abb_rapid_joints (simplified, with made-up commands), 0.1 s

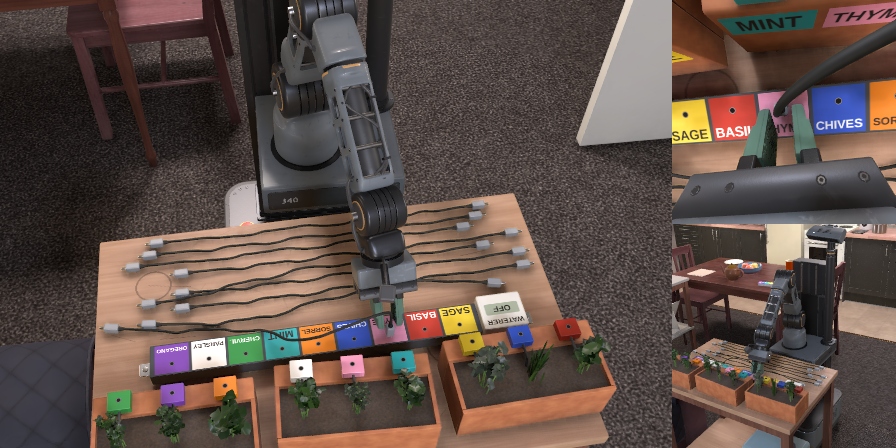R joints -11 19 109 -8 22 12, 569 90 814, 50 4 -86, 10 -99 1, 20. Torso joints 307. Base. Camera 1196 -68 1886, -61 7 -79, 11 99 0
MoveAbsJ [-11.2,18.9,109.2,-8.1,22.0,11.9], v10, fine, tool0;
g_MoveTo 19.8;
Set_torso [306.9];
Set_base [0.0,0.0,0.0];

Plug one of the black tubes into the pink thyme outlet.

g_MoveTo 26.2;
